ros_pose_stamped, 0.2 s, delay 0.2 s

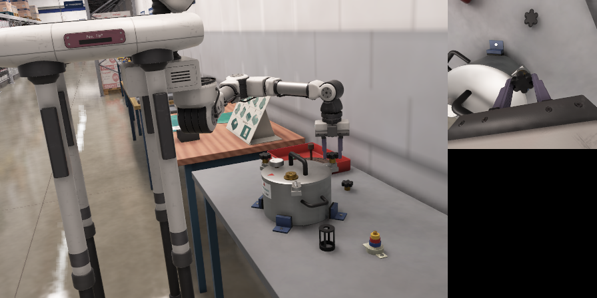R 698 3 182, 0 0 -100, 88 -48 0, 39. Base. Camera -26 -1242 660, 25 92 -29, 95 -29 -9
pose: {position: {x: 0.6978, y: 0.0025, z: 0.1822}, orientation: {x: 0.860, y: 0.510, z: 0.000, w: 0.002}}
gripper: {position: 0.0386}
base: {forward: 0.0000, left: 0.0000, turn_left: 0.000}

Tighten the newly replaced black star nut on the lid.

pose: {position: {x: 0.6987, y: 0.0028, z: 0.1822}, orientation: {x: 0.998, y: 0.062, z: 0.000, w: -0.003}}
gripper: {position: 0.0287}
base: {forward: -0.0001, left: 0.0000, turn_left: 0.000}
